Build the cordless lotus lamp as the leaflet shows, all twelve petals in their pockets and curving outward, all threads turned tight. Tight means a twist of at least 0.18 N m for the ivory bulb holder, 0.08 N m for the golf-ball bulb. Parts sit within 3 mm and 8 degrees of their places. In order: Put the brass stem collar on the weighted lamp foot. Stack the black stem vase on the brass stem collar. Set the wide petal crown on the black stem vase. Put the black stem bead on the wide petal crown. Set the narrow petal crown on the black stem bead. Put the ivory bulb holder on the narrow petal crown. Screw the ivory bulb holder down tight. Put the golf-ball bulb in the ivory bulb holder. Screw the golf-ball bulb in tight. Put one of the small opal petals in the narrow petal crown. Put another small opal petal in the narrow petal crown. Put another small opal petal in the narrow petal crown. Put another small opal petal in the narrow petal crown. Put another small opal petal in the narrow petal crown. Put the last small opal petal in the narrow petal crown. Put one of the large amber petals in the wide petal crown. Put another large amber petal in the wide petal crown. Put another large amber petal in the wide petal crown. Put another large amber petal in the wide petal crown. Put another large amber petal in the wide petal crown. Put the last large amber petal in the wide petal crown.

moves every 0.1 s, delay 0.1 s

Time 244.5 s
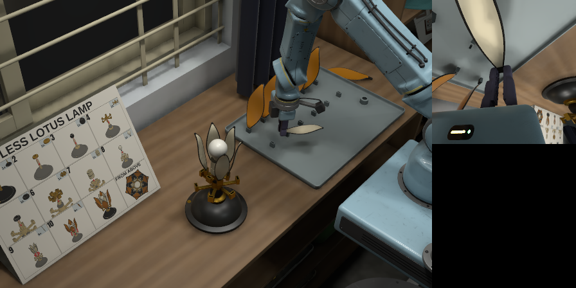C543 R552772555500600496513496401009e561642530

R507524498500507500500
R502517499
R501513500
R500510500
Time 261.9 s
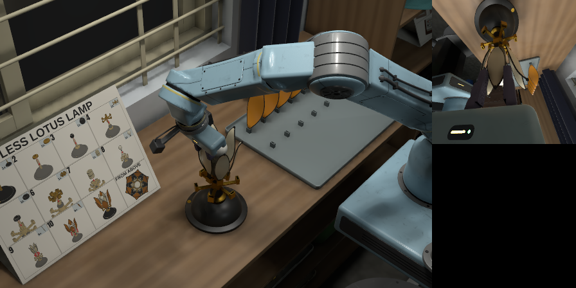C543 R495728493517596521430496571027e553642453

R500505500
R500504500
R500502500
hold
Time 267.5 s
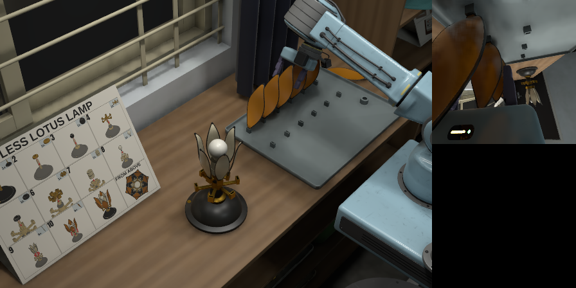C543 R561760596464585461573500431065e557675550

R499500501500500500460
R499500501500500500460
R499500501500500500490
R499500501500500500490
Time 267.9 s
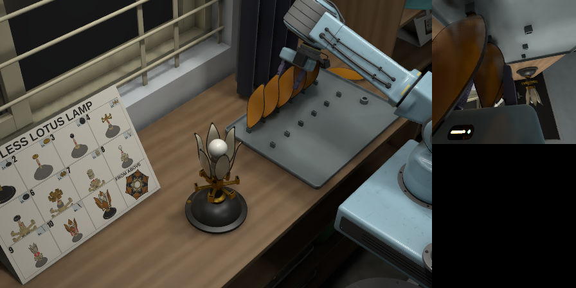C543 R561761596464585461573499431054e557675550

R500500501500501501490
R500500500
R500500500501500500500
hold
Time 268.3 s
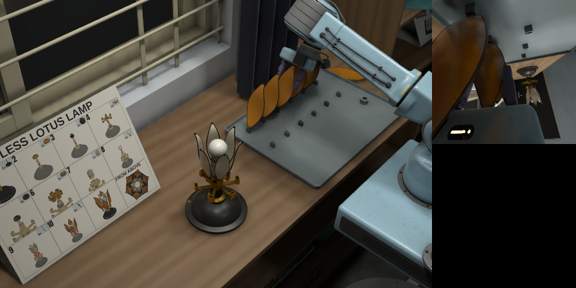C543 R561761597463584461572499431053e557675550

hold
hold
R500496500
R500491500
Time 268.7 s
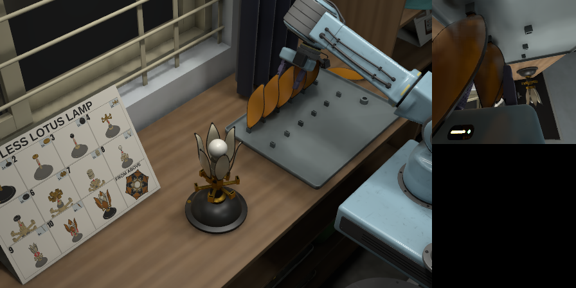C543 R561761597464585461573499431053e557675550

R500483500
R500476499
R503466492501498500500
R506455483503496500500
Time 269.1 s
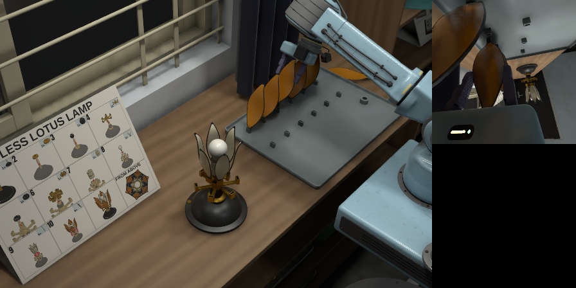C543 R561754596464585461573500431053e557670548

R506450475505491500500
R503448469507486500500
R500451466509482500500
R496451464510479500500
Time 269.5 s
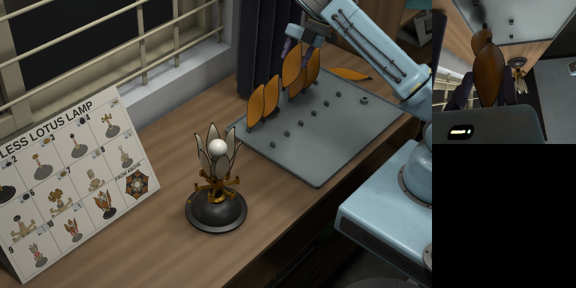C543 R563733586468588464581505441053e558650535

R492453462511478500500
R489454460511477499500
R486456459509477498500
R483460459508477498500
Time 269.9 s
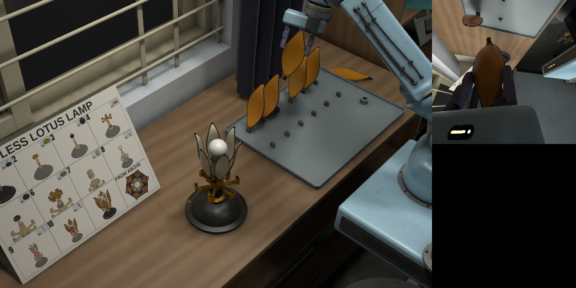C543 R560712570479593471595513471053e562630511

R479463459508477498500
R476464458508477497500
R473466457507476497500
R471469456506476497500
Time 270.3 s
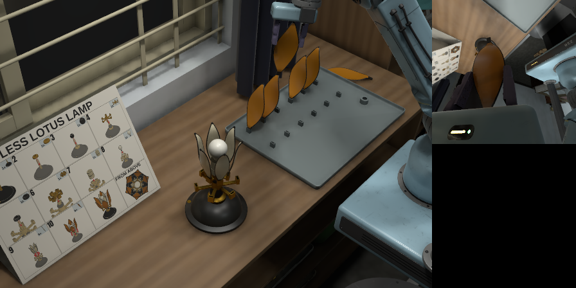C543 R551695551491597478599511507053e572617488

R468473457505477496500
R466476458504477496500
R463480459504477496500
R460483458503476495500
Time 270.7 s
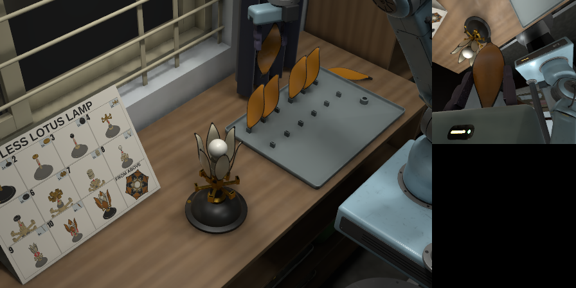C543 R538683532503599485590503543053e579613473

R458489459502477494500
R455493460502477494500
R454498462501477494500
R454504465500477494500
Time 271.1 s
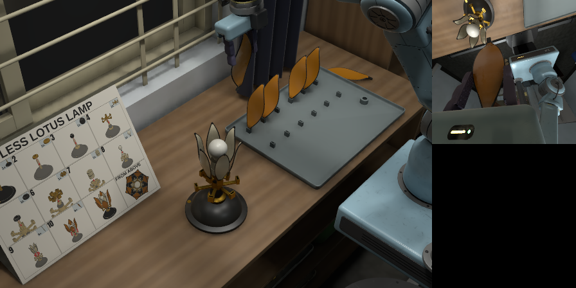C543 R519677513516598493569494572053e575617466

R452511467500477493500
R452517470499477493500
R453526475498477492500
R456533481498478492500
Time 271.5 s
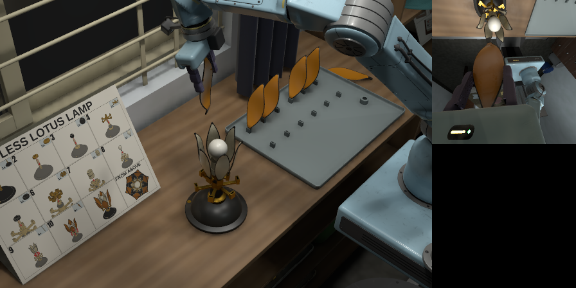C543 R498681498528596501538488592054e559630465

R459542487498478491500
R465549493497478491500
R475553501496479491500
R483557506495480491500
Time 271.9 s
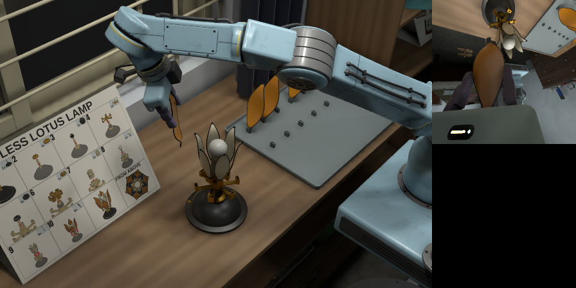C543 R481698492539592509504488599053e541653471

R494558512496484492500
R505555515497488494500
R516541512499493497500
R521530509500497499500
